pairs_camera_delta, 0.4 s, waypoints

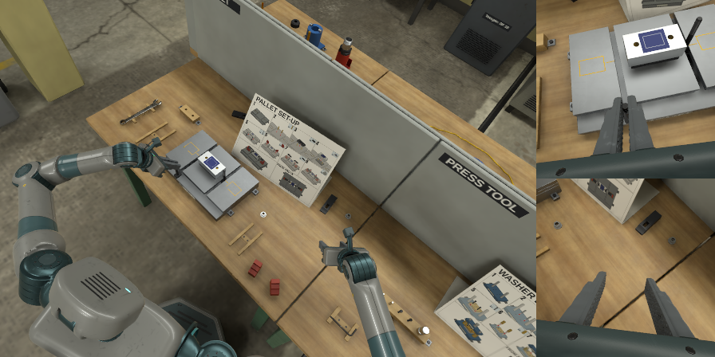R 215 225 1122, -9 -4 100, 99 5 9, 60. L -363 -53 1302, 36 9 93, 66 68 -32, 8. Base. Camera 1239, 10 -50 -86

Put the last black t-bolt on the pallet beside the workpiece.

R: position x=+0 y=+0 z=+0 rotation rx=-0.1 ry=-0.2 rz=+0.2 | L: position x=+6 y=-4 z=+4 rotation rx=+0.0 ry=-0.2 rz=-0.3 grip=-8 | base forward=+0 left=+0 turn_left=+0.0
